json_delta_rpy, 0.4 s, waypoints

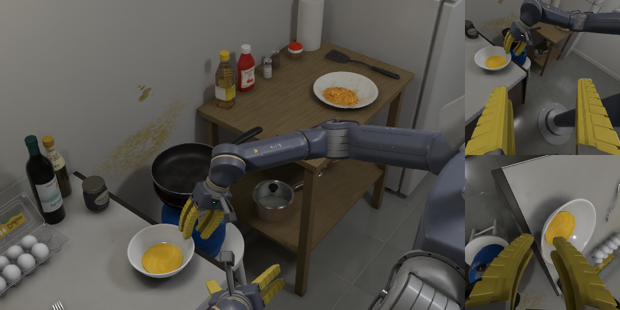R 670 44 77, 25 40 -88, 47 75 47, 35. L 380 248 286, 32 -78 -54, -79 -54 30, 110. Camera -25 911 1298, 41 -64 -65, -85 -53 -1

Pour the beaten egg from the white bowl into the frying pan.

{"right": {"position": {"x": 11.2, "y": 17.3, "z": -35.1}, "rotation": {"roll": 0.0, "pitch": -0.1, "yaw": -0.5}}, "left": {"position": {"x": 0.0, "y": 0.2, "z": 0.0}}}
